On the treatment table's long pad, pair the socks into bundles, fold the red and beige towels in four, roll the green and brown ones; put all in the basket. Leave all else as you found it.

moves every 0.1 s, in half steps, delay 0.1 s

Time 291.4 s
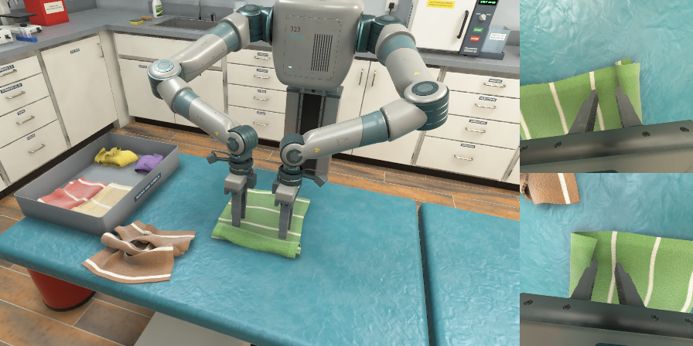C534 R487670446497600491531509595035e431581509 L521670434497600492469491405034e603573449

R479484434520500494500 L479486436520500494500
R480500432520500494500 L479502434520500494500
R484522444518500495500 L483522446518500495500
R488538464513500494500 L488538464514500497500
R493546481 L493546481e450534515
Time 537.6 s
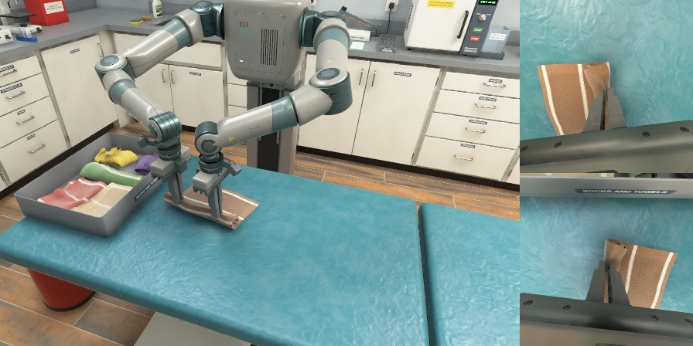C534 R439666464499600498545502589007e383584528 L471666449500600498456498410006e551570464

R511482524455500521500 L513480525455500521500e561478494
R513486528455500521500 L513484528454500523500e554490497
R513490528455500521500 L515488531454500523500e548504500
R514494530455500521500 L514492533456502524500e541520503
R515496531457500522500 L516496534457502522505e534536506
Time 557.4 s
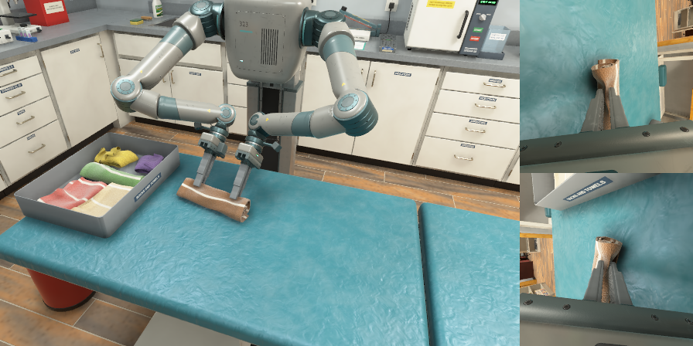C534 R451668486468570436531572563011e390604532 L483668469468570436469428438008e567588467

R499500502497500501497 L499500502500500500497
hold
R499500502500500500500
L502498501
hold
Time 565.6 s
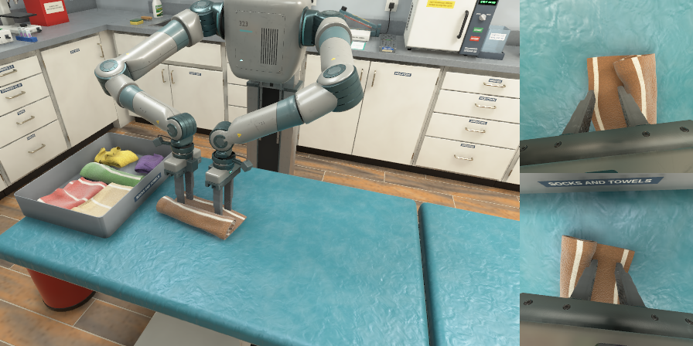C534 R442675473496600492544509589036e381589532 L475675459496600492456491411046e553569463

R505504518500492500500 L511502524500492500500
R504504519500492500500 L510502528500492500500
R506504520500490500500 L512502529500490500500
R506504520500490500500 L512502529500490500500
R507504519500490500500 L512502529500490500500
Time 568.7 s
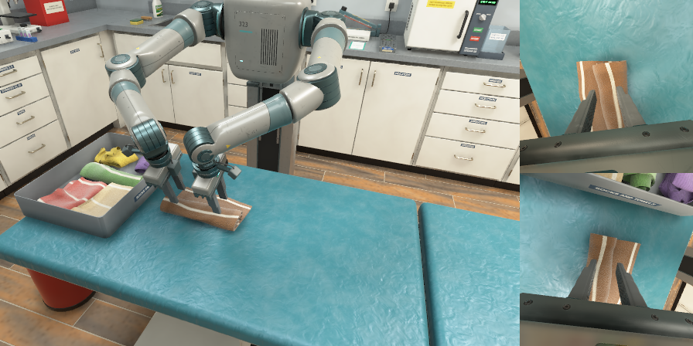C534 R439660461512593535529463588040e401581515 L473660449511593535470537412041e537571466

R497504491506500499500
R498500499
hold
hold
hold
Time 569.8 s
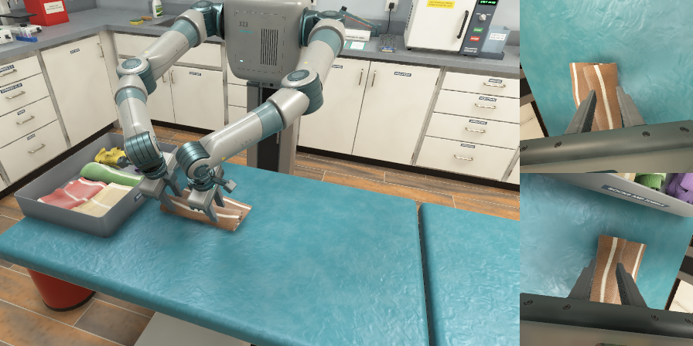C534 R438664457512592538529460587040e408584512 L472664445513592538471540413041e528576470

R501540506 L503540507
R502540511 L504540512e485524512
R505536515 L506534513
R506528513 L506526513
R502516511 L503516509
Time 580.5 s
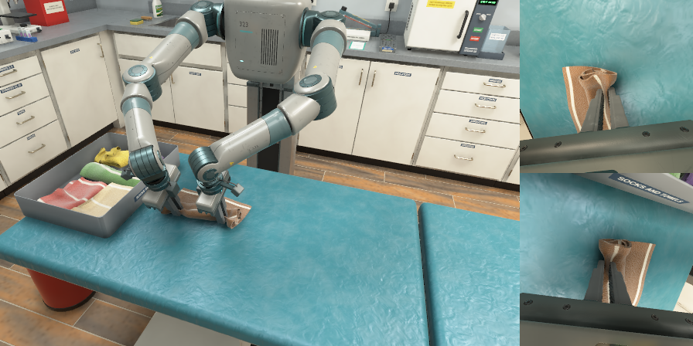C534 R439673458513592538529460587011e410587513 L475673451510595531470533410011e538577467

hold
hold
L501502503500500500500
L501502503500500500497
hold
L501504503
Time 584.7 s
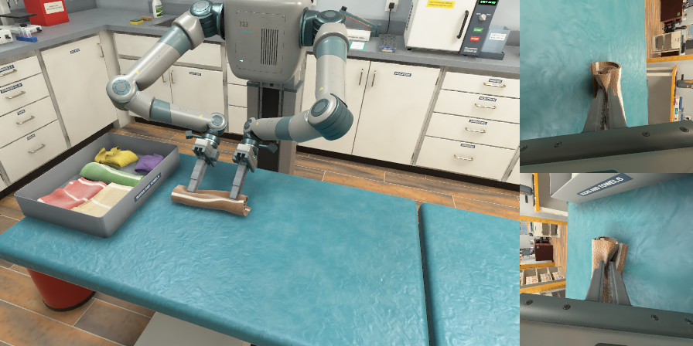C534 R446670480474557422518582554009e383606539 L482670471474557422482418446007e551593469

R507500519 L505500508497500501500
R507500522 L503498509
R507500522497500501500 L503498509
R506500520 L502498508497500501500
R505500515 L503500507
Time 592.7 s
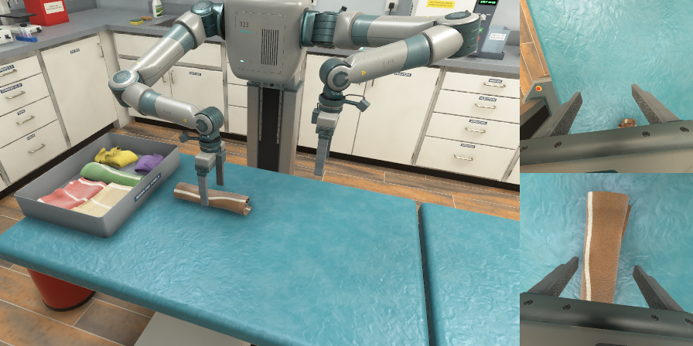C534 R464673479499600499532502595111e394598526 L548630463499600497468497405100e629540487

hold
hold
hold
R499498502500500500497
R499498502500500500496
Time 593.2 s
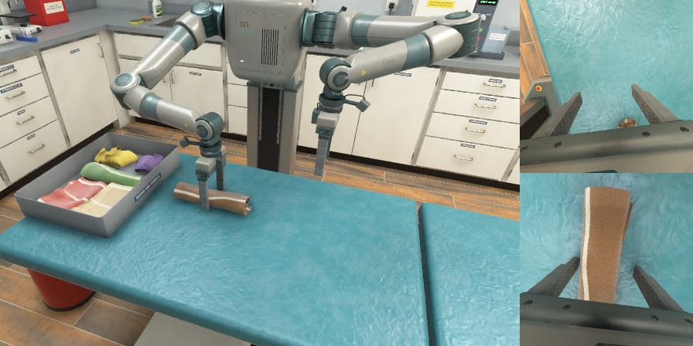C534 R464675479499600498532502595108e394599526 L549630463499600497468497405100e629540487

hold
R499498502500500500497
hold
R499498502500500500497
hold
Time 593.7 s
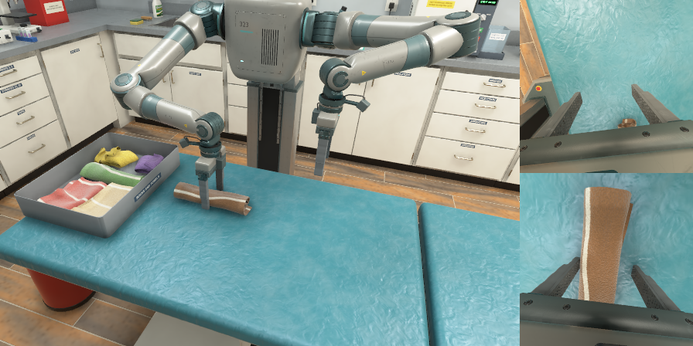C534 R464675479499600499532502595101e394599526 L549630463499600497468497405100e629540487

R499498502500500500497
hold
R501498503498500499497
hold
R499498502500500500497
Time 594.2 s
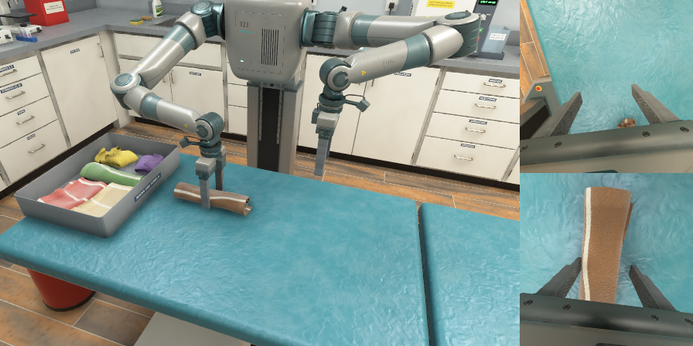C534 R464675479499600498532502595095e394599526 L549630463499600497468497405100e629540487

R499498502500500500500
R499498502500500500497
hold
R499498502500500500497
hold
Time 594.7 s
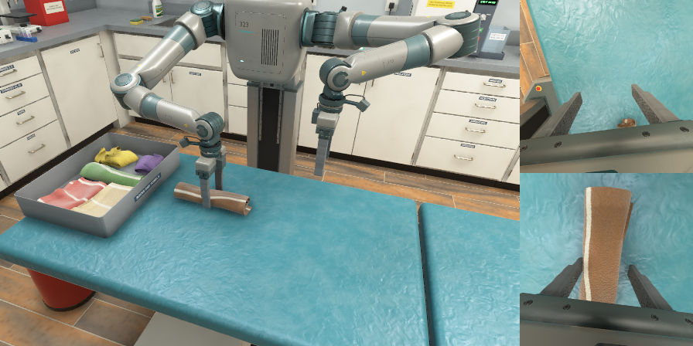C534 R464675479499600498532502595086e394599526 L549630463499600497468497405100e629540487

R499498502500500500497
hold
R499498502500500500497
hold
R501498503500500500497
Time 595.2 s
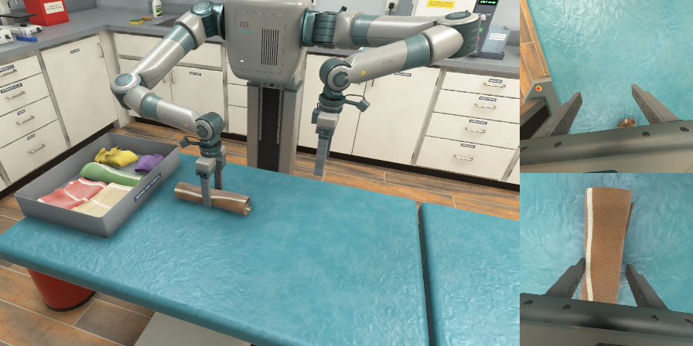C534 R464675479499600499532502595080e394598526 L549630463499600497468497405100e629540487

hold
R501498503500500500497
hold
R498498503500500500497
hold
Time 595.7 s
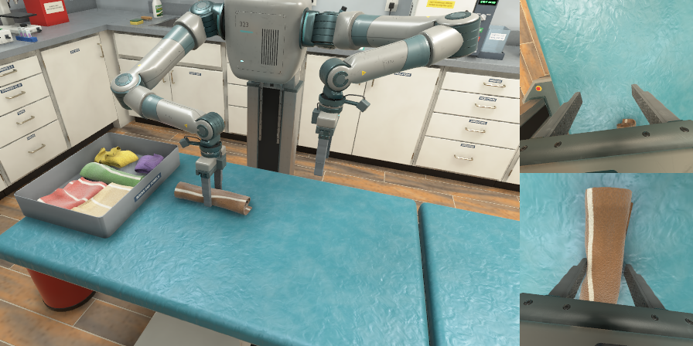C534 R464675479499600499532502595071e394598526 L549630463499600497468497405100e629540487

R499498502498500499497
hold
R499500502500500500497
R499500502500500500500
R499498502500500500497
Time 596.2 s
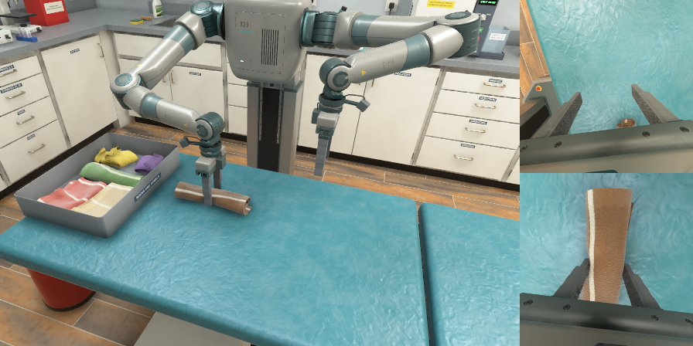C534 R464675479499600498532502595065e394599526 L548630463499600497468497405100e629540487

hold
R498498503500500500497
hold
R498498503500500500497
Re502494497
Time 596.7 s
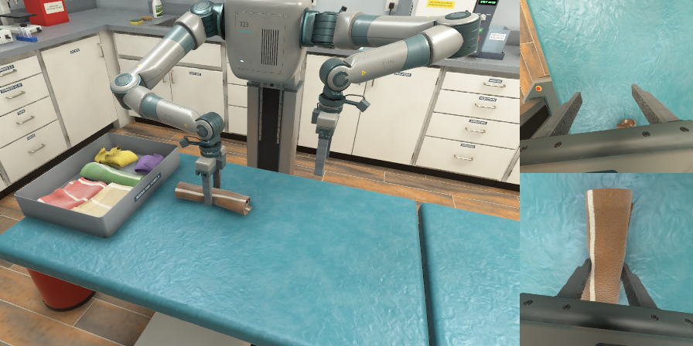C534 R464675479499600498532502595056e394599526 L549630463499600497468497405100e629540487

R501498503500500500497
hold
R501500503500500500497
hold
R499498502500500500497
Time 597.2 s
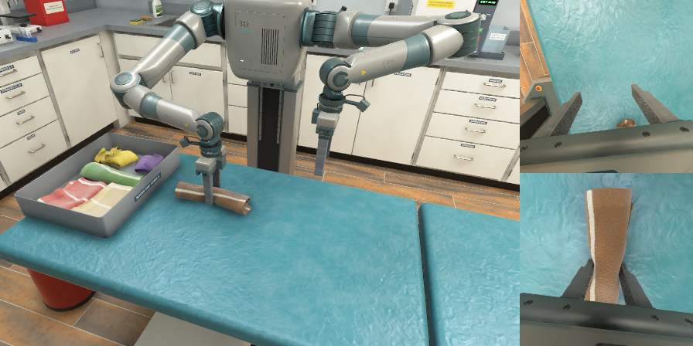C534 R464675479499600499532502595050e394598526 L549630463499600497468497405100e629540487

hold
R499498502500500500497
hold
R499500502500500500497
hold
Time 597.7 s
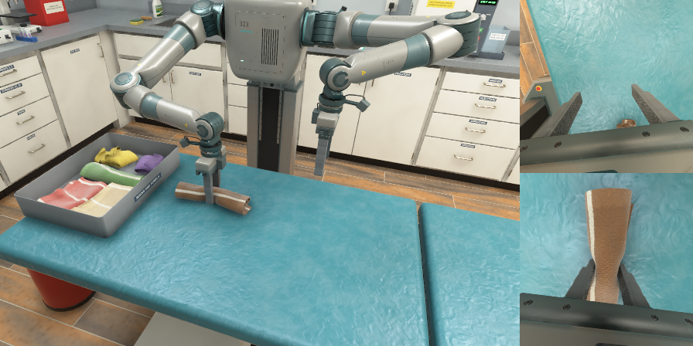C534 R464675479499600499532502595042e394598526 L549630463499600497468497405100e629540487

R499500502500500500497
hold
R498498503498500499497
hold
R498498503500500500497
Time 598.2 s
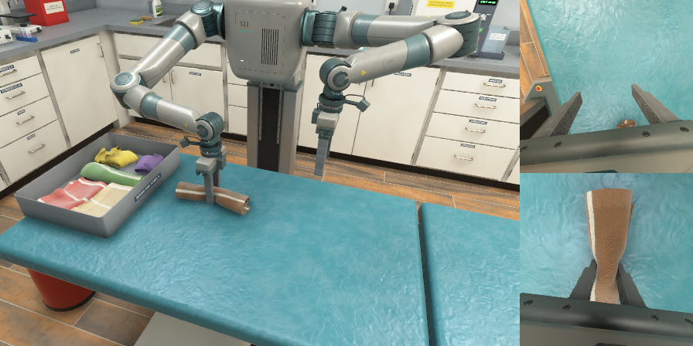C534 R464675479499600498532502595037e394598526 L549630463499600497468497405100e629540487

R499500502500500500500
R499500502500500500497
hold
hold
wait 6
R499484502
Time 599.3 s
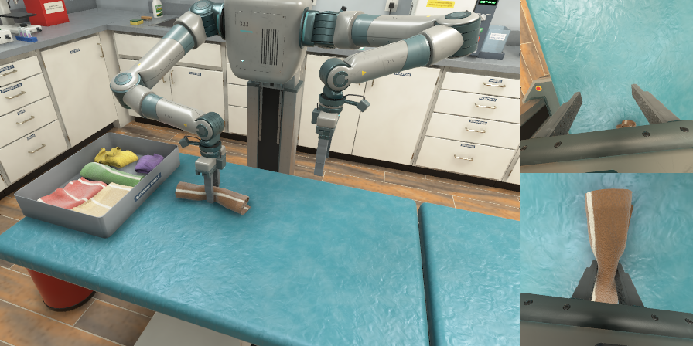C534 R464675479499600498532502595033e394598526 L549630463499600497468497405100e629540487

R499468502
R501444503
R501428503500500500497
R500418504500500500496
R498412506
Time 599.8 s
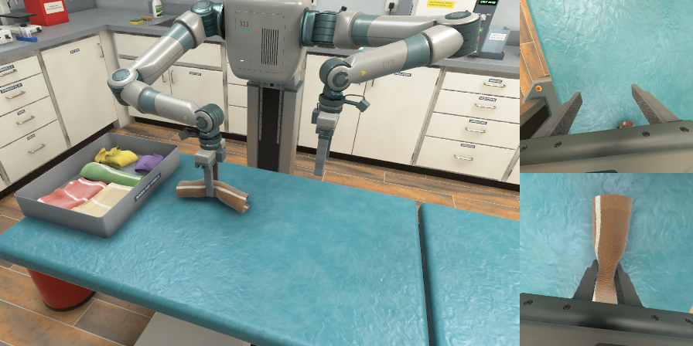C534 R464665479499600498532502595030e392593525 L548630463499600497468497405100e629540487

R496412509
R493410510
R491412511
R490414512
R485418516e481450497
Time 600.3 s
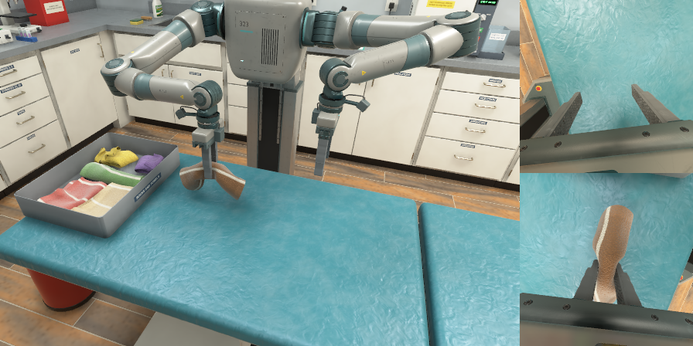C534 R463650480499600498532502595030e390586523 L548630463499600497468497405100e629540487

R478420519
R469424523
R461426527
R461438527
R465450525
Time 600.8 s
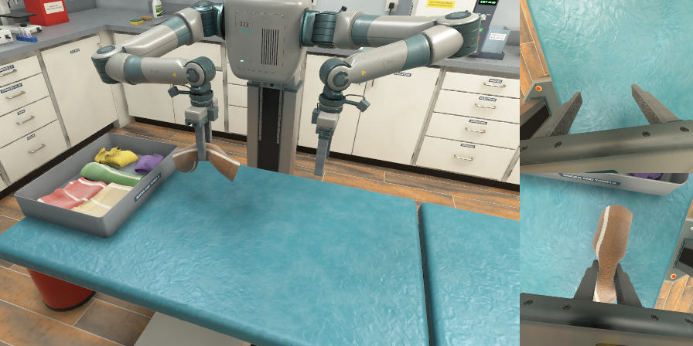C534 R458635484499600498532502595030e385577524 L548630463499600497468497405100e629540487

R476468518
hold
hold
hold
hold
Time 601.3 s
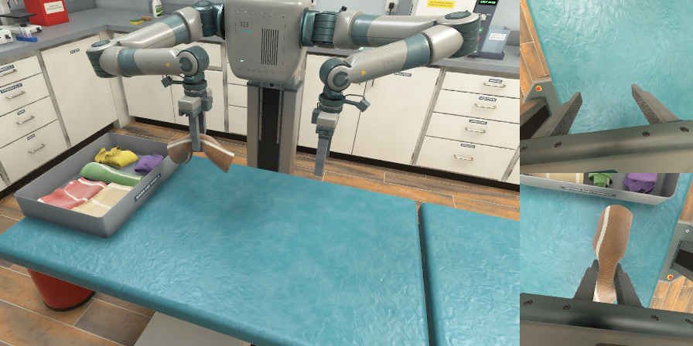C534 R455630487499600498532502595030e381573527 L549630463499600497468497405100e629540487

hold
hold
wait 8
R485492509
R469486515
R446478525
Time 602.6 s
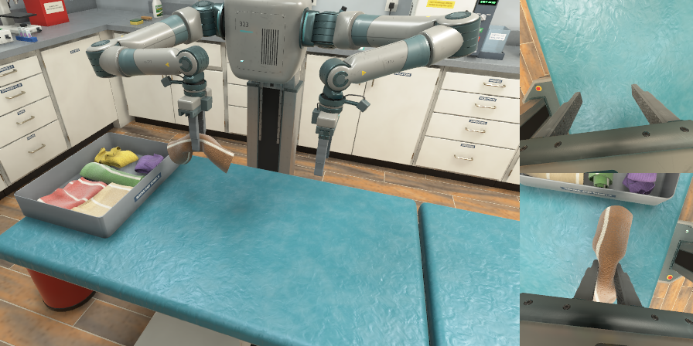C534 R454629487499600498532502595030e380573527 L549630463499600497468497405100e629540487

R429472533
R418474538
R413478539
R413484539
R411490538
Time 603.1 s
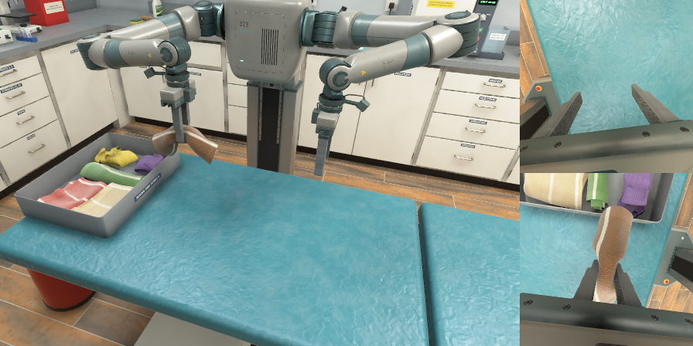C534 R440625493499600498532502595030e370570537 L548630463499600497468497405100e629540487

R412494541
R409496541
R409496541
R409496541
R410498539
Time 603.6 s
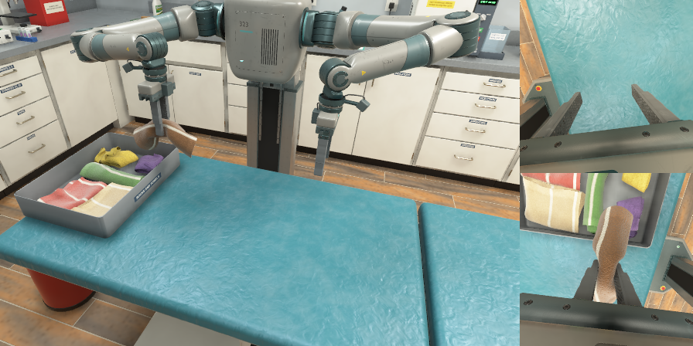C534 R420624502500600498532502595030e356569556 L548630463499600497468497405100e629540487

R410498539
R409498541e457484589
R408498543
R405502543
R403506547
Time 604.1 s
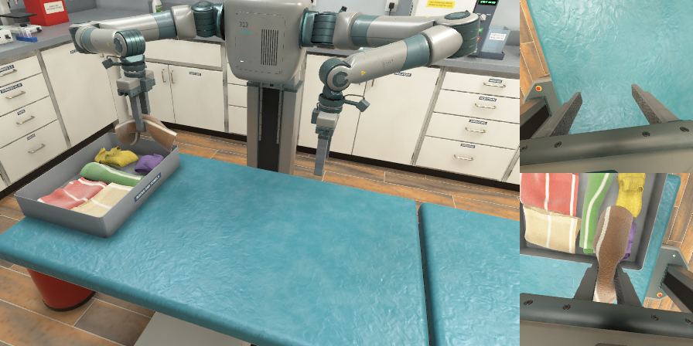C534 R402624510499600498531502595030e347566575 L548630463499600497468497405100e629541487

R403512547
R407516545
R421522537 L502498501
R437530531
R456550524
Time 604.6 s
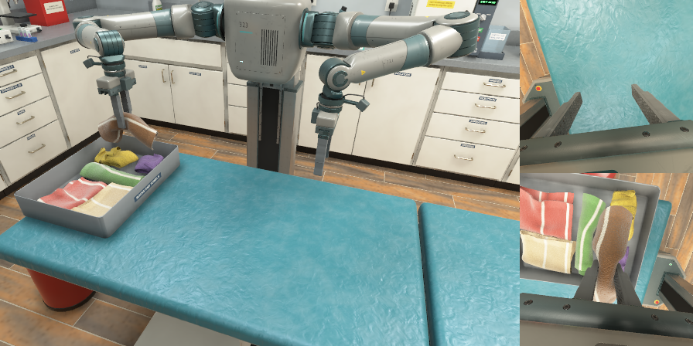C534 R386627517500600498532502595030e343566590 L548630463499600497468497405100e629541487

R467566517
R480574513
R487568508
R497548505
hold
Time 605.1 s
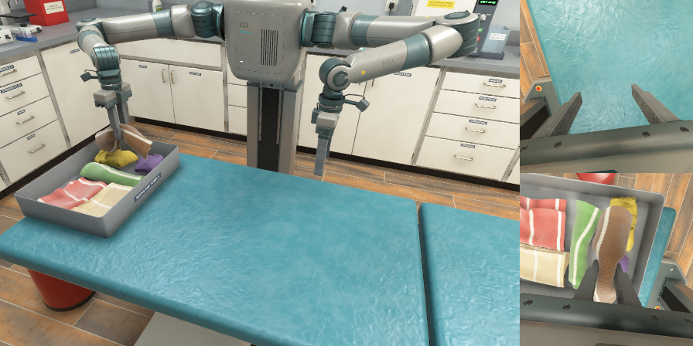C534 R381641520499600499532501595030e343570597 L548630463499600497468497405100e629541487

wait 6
R502496501
hold
hold
R502498501
hold
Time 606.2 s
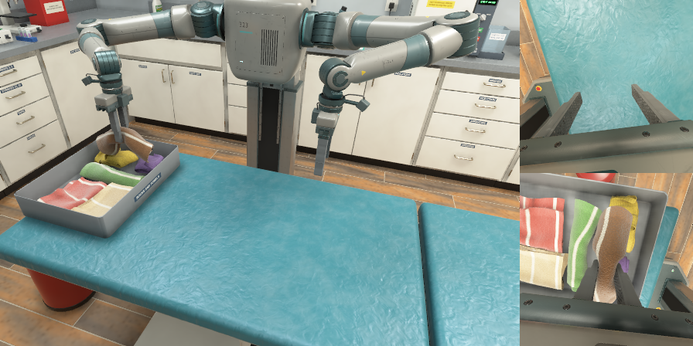C534 R381642520499600498532502595030e343570597 L548630463499600497468497405100e629541487

R502502501
R502510501
R502520501
R501530503e502506497
R501538503e503510495
R502540501e502510497
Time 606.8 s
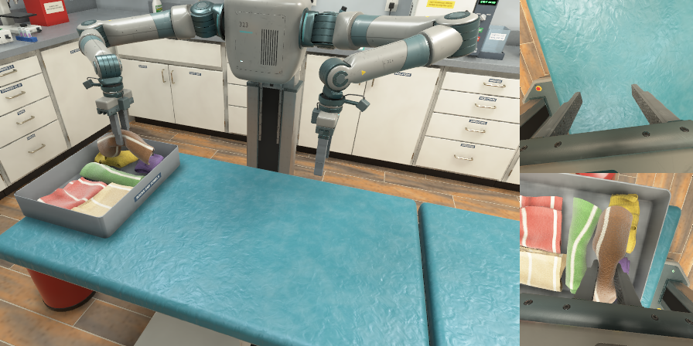C534 R381647520499600499532502595030e343571597 L548629463499600497468497405100e629540487

R500544500
R499542497
R497542493
R498540489
R496540488
